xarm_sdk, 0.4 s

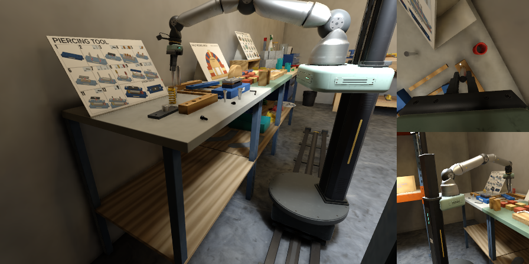R 784 -49 942, 13 12 -98, 66 -75 0, 17. Base. Camera 429 1035 1020, 18 -91 -38, -98 -19 -3
arm.set_servo_cartesian([784.4, -48.5, 941.8, -179.9, -10.1, 41.2])
arm.set_gripper_position(132)
base.move(0.0, 0.0, 0.0)

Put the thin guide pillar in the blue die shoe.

arm.set_servo_cartesian([772.2, -43.0, 985.6, -179.9, -10.1, 41.3])
arm.set_gripper_position(0)
